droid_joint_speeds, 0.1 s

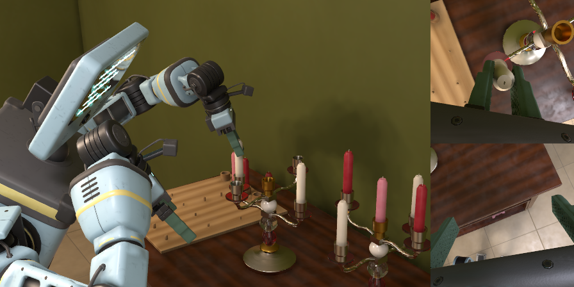R joints 124 45 -42 135 -87 111 -114, 401 -179 355, 54 20 -82, 34 -94 0, 110. L joints 140 62 -84 110 -90 94 47, 528 321 289, 37 0 -93, -3 -100 -1, 20. Torso joints 346. Base. Camera 493 -1256 928, -2 93 -37, 100 0 -4

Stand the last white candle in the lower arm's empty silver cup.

[0.00, 0.00, 0.00, 0.00, 0.00, 0.00, 0.00, 0.00, 0.00, 0.00, 0.00, 0.00, 0.00, 0.00, 0.00, 0.89, 0.000, 0.000, 0.000, 0.00]
